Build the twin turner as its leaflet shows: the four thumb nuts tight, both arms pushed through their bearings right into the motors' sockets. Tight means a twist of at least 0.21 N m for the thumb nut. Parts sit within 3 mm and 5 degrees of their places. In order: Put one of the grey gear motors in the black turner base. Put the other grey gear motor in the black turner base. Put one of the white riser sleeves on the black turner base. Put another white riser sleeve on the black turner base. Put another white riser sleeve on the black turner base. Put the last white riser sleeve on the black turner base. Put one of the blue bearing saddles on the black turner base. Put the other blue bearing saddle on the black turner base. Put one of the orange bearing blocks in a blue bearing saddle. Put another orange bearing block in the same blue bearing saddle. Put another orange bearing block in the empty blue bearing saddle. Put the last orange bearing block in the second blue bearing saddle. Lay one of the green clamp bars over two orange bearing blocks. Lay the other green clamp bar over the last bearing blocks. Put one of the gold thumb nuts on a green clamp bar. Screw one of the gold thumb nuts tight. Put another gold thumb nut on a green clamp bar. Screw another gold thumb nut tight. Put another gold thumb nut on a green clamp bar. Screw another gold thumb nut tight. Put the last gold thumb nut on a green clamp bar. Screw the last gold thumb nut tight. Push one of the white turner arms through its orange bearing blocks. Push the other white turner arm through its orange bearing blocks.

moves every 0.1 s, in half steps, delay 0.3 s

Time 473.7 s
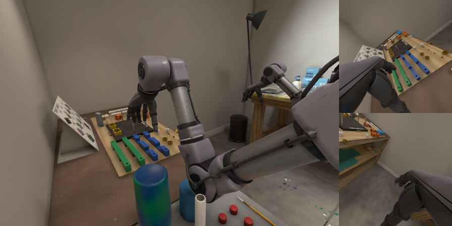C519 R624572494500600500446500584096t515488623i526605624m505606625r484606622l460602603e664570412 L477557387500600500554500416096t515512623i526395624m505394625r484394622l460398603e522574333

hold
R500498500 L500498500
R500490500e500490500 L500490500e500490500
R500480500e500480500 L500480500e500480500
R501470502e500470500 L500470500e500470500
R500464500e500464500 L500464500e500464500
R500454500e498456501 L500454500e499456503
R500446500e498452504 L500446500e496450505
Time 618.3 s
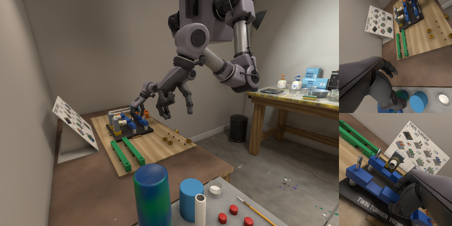C519 R440595515498600500416498447024t514527623i522566625m505566625r488542556l472540551e533531560 L505543372517592466587470461065t515493625i524414625m505413625r489460566l473463560e574526417

R500428500500498500500t500497500i500503500m500503500l500499504
R500414500t500494500i501507500m500507500r500500503l500499503
R481428515500494500500t500491500i501510500m500510500r500500502
R452454540500490500500t500490500i501510500m500510500
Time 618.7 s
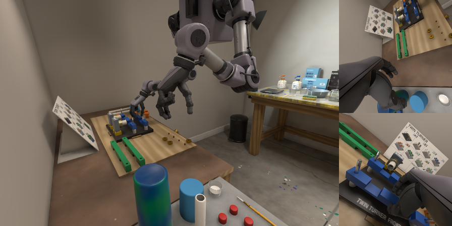C519 R440593515498600500416498447032t515523624i523570626m505570625r489540561l473539555e534531561 L505543372517592466587470461065t515493625i524414625m505413625r489460566l473463560e574526417

R428474561502486499500
R419486570501484497500
R418494568499486498500
R418498568499486498500
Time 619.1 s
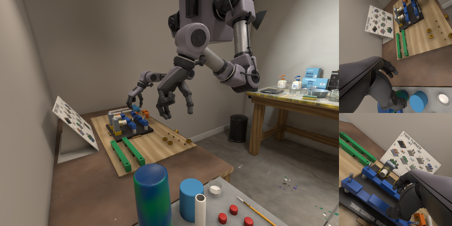C519 R436577518497600500418497443050t515514624i523580626m505580626r489540566l473538559e529530569 L505543372517592466587470461065t515493625i524414625m505413625r489460566l473463560e574526417

R423500568500486500500
R421500569500488500500
R420506567500488500500
R420514567500486500500
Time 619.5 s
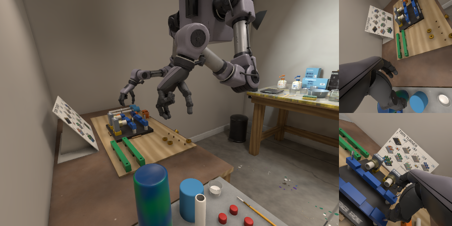C519 R419575533499600500425499434057t515511624i524583626m505583625r489540566l473538559e506521592 L505543372517593466587470461065t515493625i524414625m505413625r489460566l473463560e574526417

R428530561500484500500
R438548555502484499500
R452562540502488499500
R473564521500492500500
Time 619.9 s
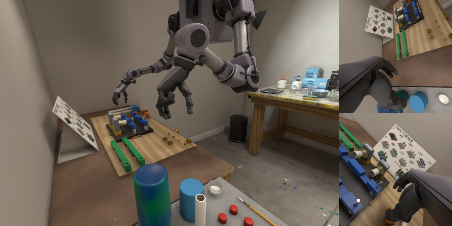C519 R402577548499600500432499427057t515511624i524583626m505583625r489540566l473538559e489511600 L505543372517592466587470461065t515493625i524414625m505413625r489460566l473463560e574526417

R491558508500494500500
R498540504
R498522501501498502500
hold
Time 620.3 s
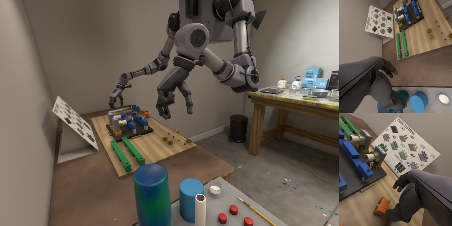C519 R392586556500600500438500421057t515511624i524583626m505583625r489540566l473538559e480513592 L505543372517592466587470461065t515493625i524414625m505413625r489460566l473463560e574526417

hold
hold
hold
R502518499502500499500
